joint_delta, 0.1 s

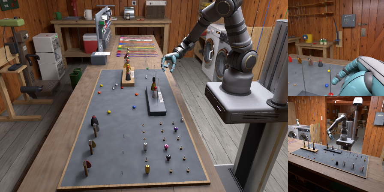R joints -19 22 -67 134 91 84 -87, 395 -58 172, 15 75 -65, 98 -4 18, 14, tips 13 21 105, 13 58 105, 5 36 62. Torso joints 581. Base. Camera 572 907 535, -5 -88 -46, -100 6 0

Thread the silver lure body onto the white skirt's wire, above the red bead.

R283296431527376288546499t500500500i500500500m500500500 B500500500
